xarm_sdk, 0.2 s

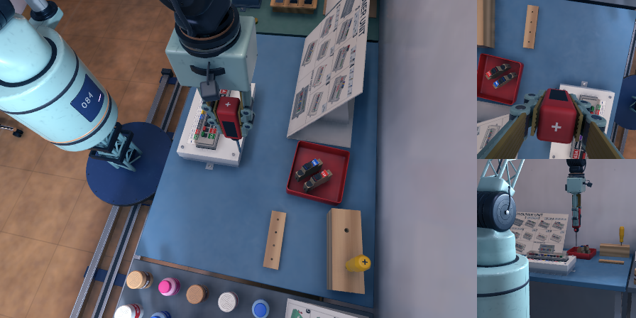R 707 -152 265, 2 -2 -100, -100 -1 -2, 41. Camera 838 -455 794, -17 38 -91, 97 20 -10
arm.set_servo_cartesian([707.4, -151.6, 265.5, -178.8, -1.1, -89.6])
arm.set_gripper_position(199)

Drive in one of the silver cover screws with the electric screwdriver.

arm.set_servo_cartesian([684.2, -140.0, 244.5, -179.8, -0.9, -90.1])
arm.set_gripper_position(157)
